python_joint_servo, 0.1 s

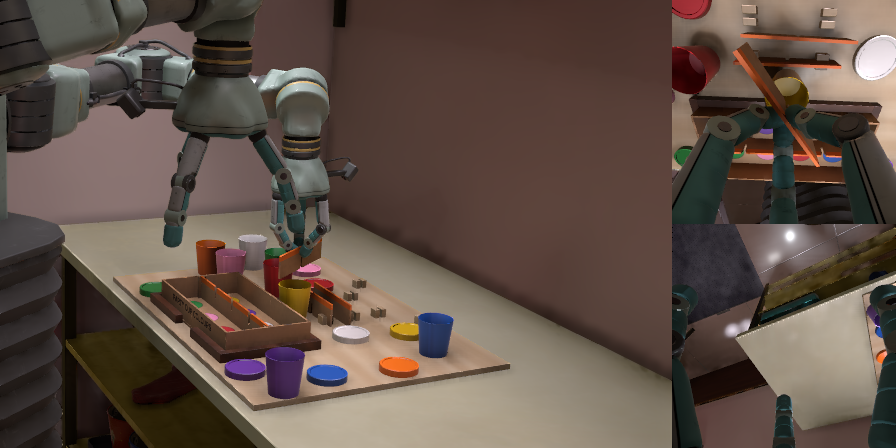R joints 113 4 -87 84 -108 119 131, 448 57 312, 0 0 -100, 0 100 0, 142, tips 0 -82 147, 71 41 147, -71 41 147. L joints 85 103 -86 106 -126 106 -35, 274 609 123, 1 5 -100, 100 -8 0, 0, tips 0 9 146, 6 -4 145, -5 -4 146. Torso joints 359. Base. Camera 1019 -914 598, -40 88 -25, 90 42 6
right.servo_j([1.966, 0.076, -1.517, 1.468, -1.891, 2.082, 2.292])
right.gripper.move(0.142)
right.move_thumb(0.000, -0.082, 0.147)
right.move_index(0.071, 0.041, 0.147)
right.move_middle(-0.071, 0.041, 0.147)
left.servo_j([1.479, 1.791, -1.506, 1.842, -2.197, 1.857, -0.614])
left.gripper.move(0.000)
left.move_thumb(0.000, 0.009, 0.146)
left.move_index(0.006, -0.004, 0.145)
left.move_middle(-0.005, -0.004, 0.146)
torso.move(0.359)
base.move(0.000, 0.000, 0.000)

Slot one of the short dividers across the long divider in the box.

right.servo_j([1.964, 0.075, -1.517, 1.467, -1.892, 2.080, 2.293])
left.servo_j([1.474, 1.930, -1.542, 2.176, -2.191, 1.788, -0.782])
left.gripper.move(0.016)
left.move_thumb(0.000, -0.009, 0.134)
left.move_index(-0.016, 0.009, 0.128)
left.move_middle(0.017, 0.010, 0.127)
